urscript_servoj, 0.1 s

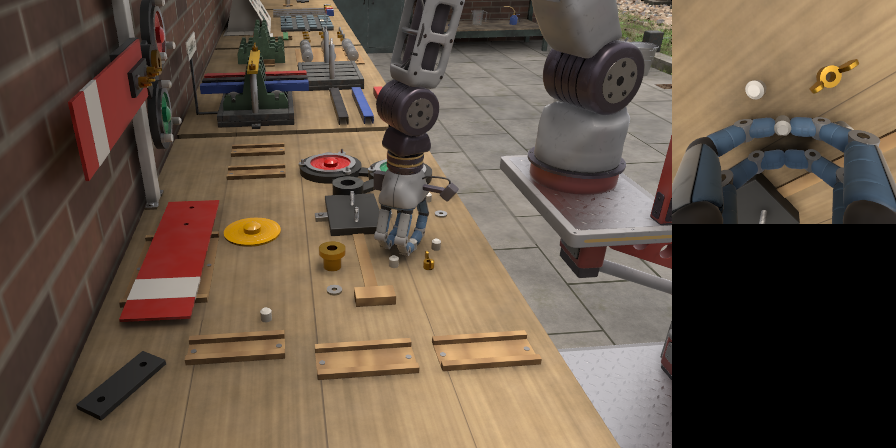R joints -19 31 135 1 14 -39, 640 127 1, -1 0 -100, 54 84 0, 11, tips 19 -14 129, 18 13 129, -18 7 126, -18 -7 126. Torso joints 404. Base. Camera 833 1011 522, -8 -88 -47, -100 9 -1
servoj([-0.3394, 0.5350, 2.3636, 0.0117, 0.2510, -0.6769])
rq_move(232)
set_thumb([0.019, -0.014, 0.129])
set_index([0.018, 0.013, 0.129])
set_middle([-0.018, 0.007, 0.126])
set_ring([-0.018, -0.007, 0.126])
set_torso([0.404])
set_base([0.000, 0.000, 0.0000])

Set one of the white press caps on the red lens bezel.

servoj([-0.3129, 0.4752, 2.3604, 0.0087, 0.3133, -0.7003])
rq_move(255)
set_thumb([0.019, -0.008, 0.127])
set_index([0.018, 0.004, 0.125])
set_middle([-0.018, 0.003, 0.125])
set_ring([-0.018, -0.003, 0.125])
